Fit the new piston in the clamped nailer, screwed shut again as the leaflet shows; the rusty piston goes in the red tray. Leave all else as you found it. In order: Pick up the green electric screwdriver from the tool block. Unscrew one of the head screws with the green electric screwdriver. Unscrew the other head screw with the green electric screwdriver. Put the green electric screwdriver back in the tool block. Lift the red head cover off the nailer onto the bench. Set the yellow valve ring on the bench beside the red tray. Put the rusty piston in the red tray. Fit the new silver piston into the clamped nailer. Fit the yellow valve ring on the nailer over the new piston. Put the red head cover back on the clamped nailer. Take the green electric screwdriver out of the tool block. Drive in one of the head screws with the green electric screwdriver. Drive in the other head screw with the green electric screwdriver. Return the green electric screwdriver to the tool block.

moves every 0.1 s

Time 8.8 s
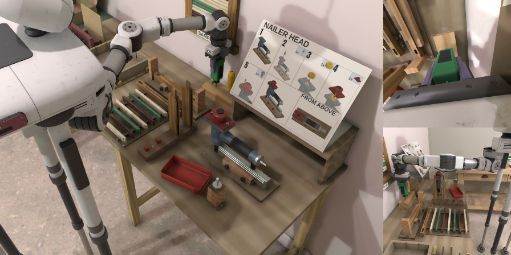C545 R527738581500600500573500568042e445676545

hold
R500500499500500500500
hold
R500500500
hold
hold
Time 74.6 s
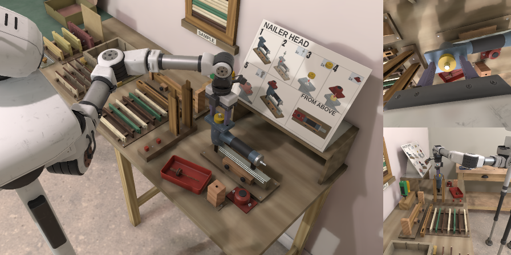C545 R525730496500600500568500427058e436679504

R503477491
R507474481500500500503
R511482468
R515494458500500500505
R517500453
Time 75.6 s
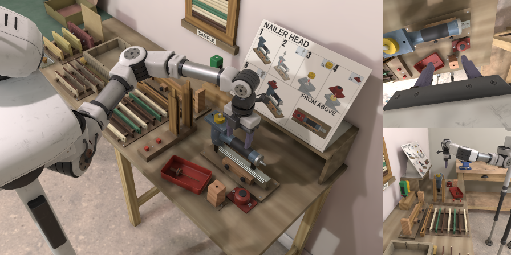C545 R539721457500600500568500427066e458671495

R515514457
R513525464
R508538477
R504546489
R501550497
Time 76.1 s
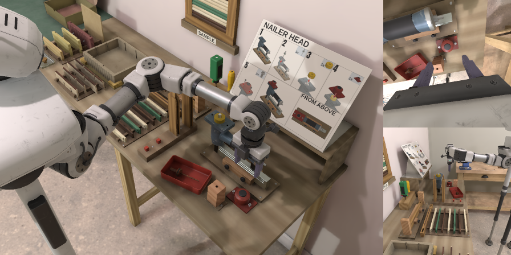C545 R545736441500600500568500427070e469678490

R500551499
R500550500
R500546500
R499534501e500521500
R499521501
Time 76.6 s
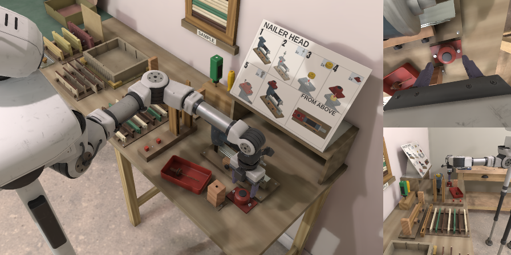C545 R545761441500600500568500427070e470691490

R500510500
hold
R500500500
hold
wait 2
R500504500
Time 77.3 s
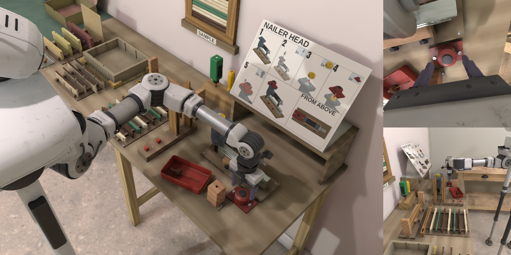C545 R545764441501600500568500427070e470693490

R500510500
R500515500
R500518500
R500516500
R500512500
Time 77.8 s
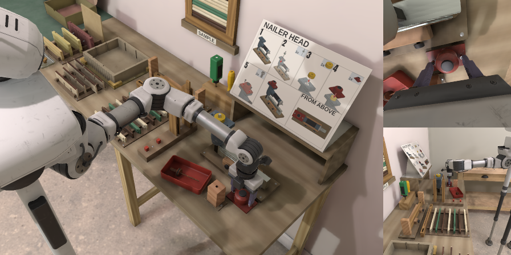C545 R545772441501600500568500427070e470696489

R500506500
hold
hold
R499500500500501501460
R500500500500501501460
R500500500500500500460
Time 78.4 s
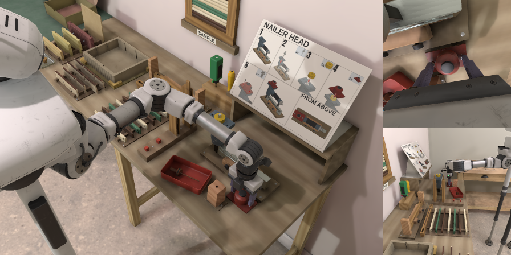C545 R545773441500600500568500426064e471697489

R500500500500500500460
R500500500500500500460
R500500500500500500490
R500500500500500500490
R500500500500500500490
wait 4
R500492500
R500481500
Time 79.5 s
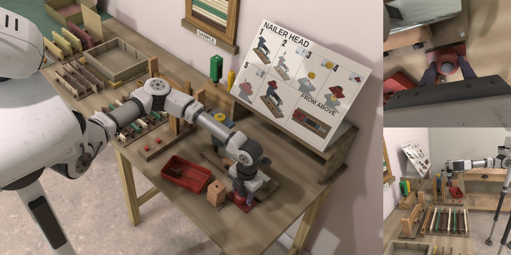C545 R545773441500600500568500426053e470696489

R500464500
R500451500
R500445500
R500444500
R500445500
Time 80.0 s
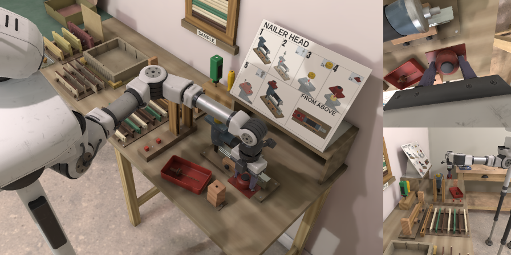C545 R544747441500600500568500426053e469683490

R501445500
R500445502
R499447505
R494454518
R489464532
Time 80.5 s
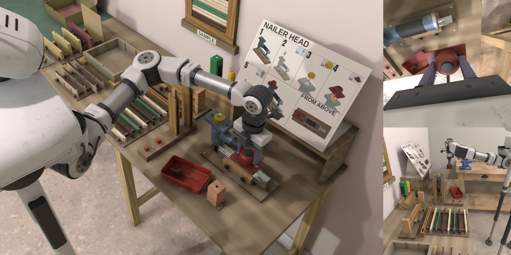C545 R544721443500600500568500426053e466670489

R485479544
R483492550
R483499552
R482500552
R482500551
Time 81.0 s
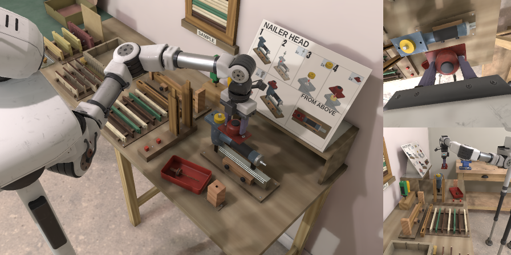C545 R535714468500600500568500426053e450669498

R482499551
R483499550500500499500
R484500547
R489506532
R495511515
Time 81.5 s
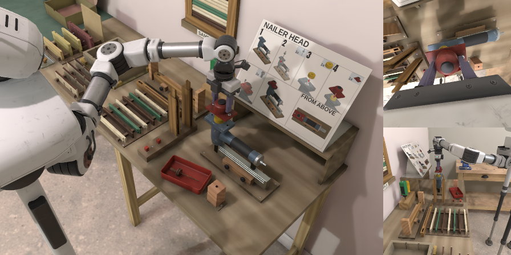C545 R525715495501600500568499426053e437672503

R499508504
R499502501
hold
hold
hold
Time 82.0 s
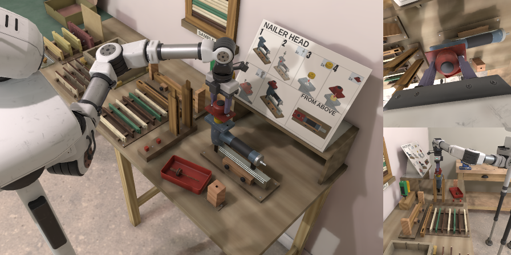C545 R525717496500600500568500426053e436673503

R501505500
R500510500
R500511499
R500510499500501500500
R500510500
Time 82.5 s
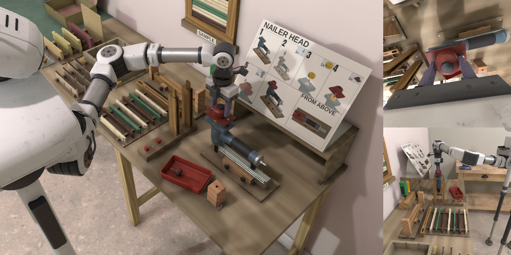C545 R525722496500600500567500426053e436675503

R500511500
R500510500
R500508500
R499504500
hold
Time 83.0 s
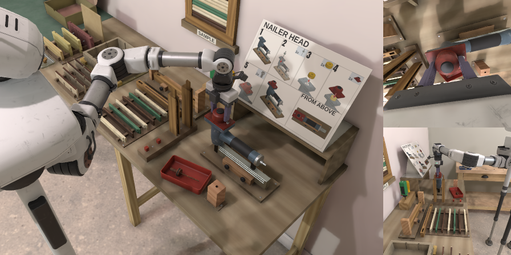C545 R525727496500600500567500426053e436677504

R500501500
hold
R501502500500500500515
hold
R500502500
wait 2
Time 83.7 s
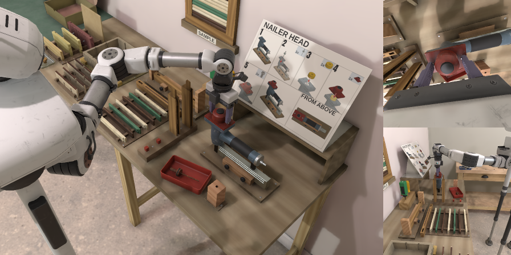C545 R525727496500600500567500426068e436677504

hold
R500498500
R500493500
R499485500
R496473501
R491465504
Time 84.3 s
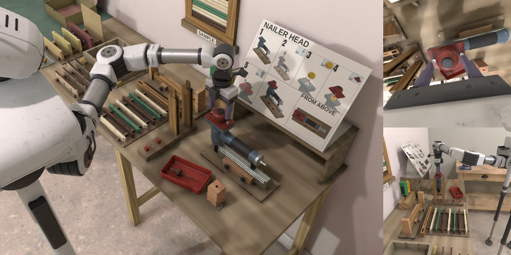C545 R524721497500600500567500426068e435674503

R480469509
R471478514
R473486512
R483492508
R493496503e492494499
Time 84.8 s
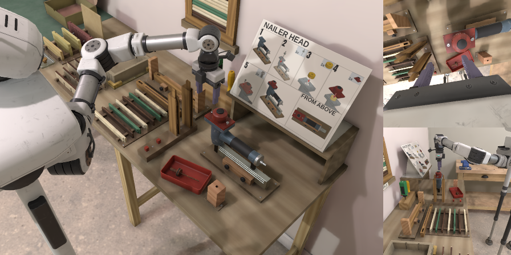C545 R513709502500600500567500426068e425669504

hold
hold
R500500500
B501501500
B508505500
B520511500
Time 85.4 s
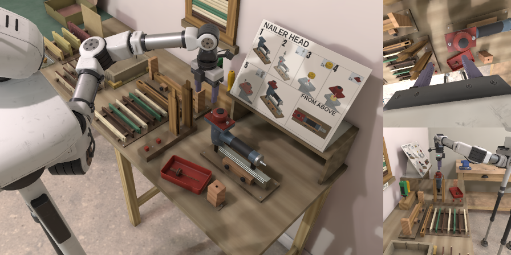C545 R512709502500600500567500426068e424668505

B533518500
R501503503499500500500 B543524500
B548527500
B548527500
B542524500
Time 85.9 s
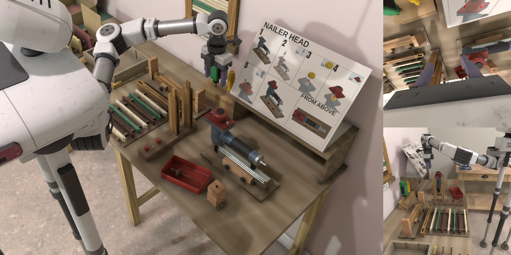C545 R521709524500600500567500426068e434668529

B532518500
B519511500
hold
hold
hold
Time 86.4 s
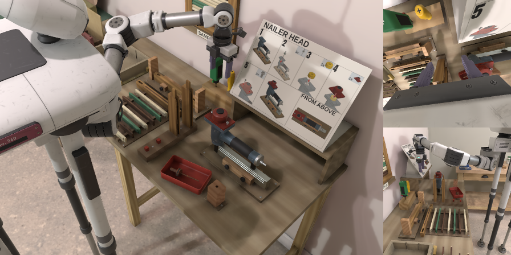C545 R526709537500600500567500426068e438668539

hold
hold
hold
hold
R500501506500494500500
